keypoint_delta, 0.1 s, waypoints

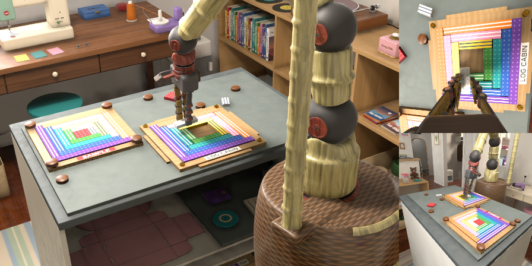R -69 835 1558, -2 99 17, 47 16 -87, 24. Base. Camera 920, -2 50 87, 100 3 0

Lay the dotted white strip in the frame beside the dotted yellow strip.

R514500511505499501500498511 B500500500
